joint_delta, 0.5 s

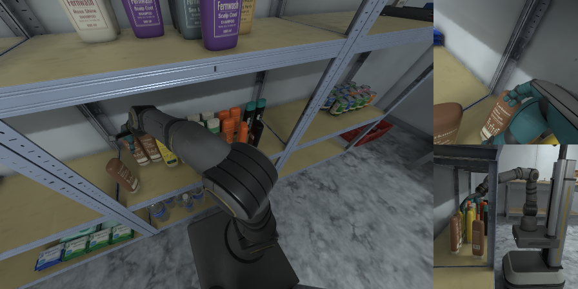R joints -83 10 -56 100 30 31 1, 468 303 232, -2 37 -93, 96 28 8, 67, tips 12 0 105, 18 79 106, 3 79 106. Torso joints 173. Base. Camera 12 130 639, 61 -25 -75, -37 -93 0

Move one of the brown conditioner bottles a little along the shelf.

R846707735253917935045501t501499500i500501500m500501500 B500500500
